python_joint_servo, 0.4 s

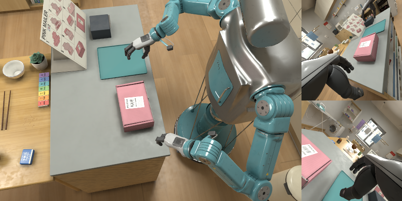R joints 53 51 -47 135 26 -86 59, 494 -199 985, 27 2 -96, 96 6 27, 60, tips 15 10 124, 21 84 125, 4 84 125. L joints 24 49 2 132 68 -88 2, 424 264 987, 7 -5 -100, -79 61 -9, 60, tips 15 -9 124, 21 -84 125, 4 -84 125. Torso joints 286. Base. Camera 581 501 1907, -11 -44 -89, -98 18 4
right.servo_j([0.918, 0.892, -0.823, 2.359, 0.459, -1.504, 1.034])
right.gripper.move(0.060)
right.move_thumb(0.015, 0.010, 0.124)
right.move_index(0.021, 0.084, 0.125)
right.move_middle(0.004, 0.084, 0.125)
left.servo_j([0.410, 0.861, 0.036, 2.304, 1.189, -1.529, 0.027])
left.gripper.move(0.060)
left.move_thumb(0.015, -0.009, 0.124)
left.move_index(0.021, -0.084, 0.125)
left.move_middle(0.004, -0.084, 0.125)
torso.move(0.286)
base.move(0.000, 0.000, 0.000)

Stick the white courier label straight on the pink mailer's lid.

right.servo_j([0.918, 0.890, -0.825, 2.358, 0.457, -1.505, 1.034])
left.servo_j([0.395, 0.867, 0.055, 2.307, 1.192, -1.528, 0.031])
left.move_middle(0.005, -0.085, 0.125)
